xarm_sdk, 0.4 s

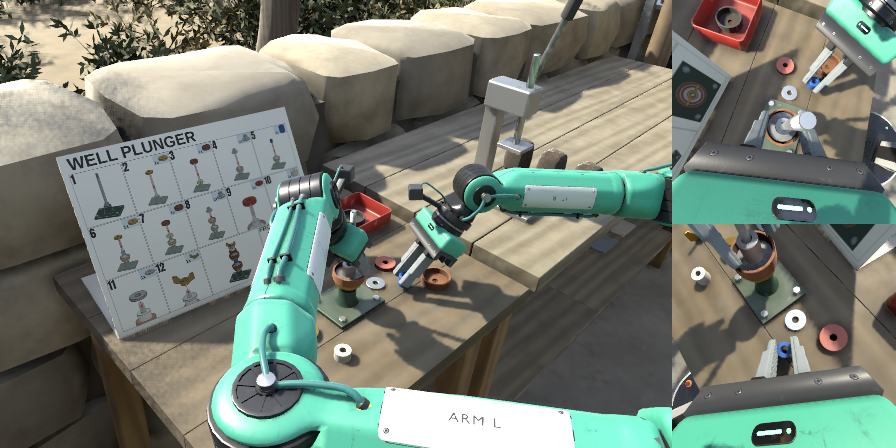R 680 101 32, 15 54 -83, 96 -28 -1, 20. L 699 213 93, 19 -54 -82, -94 -34 0, 44. Camera 87 671 654, 69 -48 -54, -54 -84 5
right.set_servo_cartesian([680.2, 101.1, 31.8, -179.6, -34.2, 73.5])
right.set_gripper_position(151)
left.set_servo_cartesian([698.7, 213.5, 92.5, 180.0, -34.7, -70.4])
left.set_gripper_position(338)

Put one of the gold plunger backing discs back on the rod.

right.set_servo_cartesian([682.4, 114.7, 113.9, -179.6, -34.2, 73.5])
right.set_gripper_position(80)
left.set_servo_cartesian([694.5, 223.8, 100.2, 180.0, -34.7, -70.4])
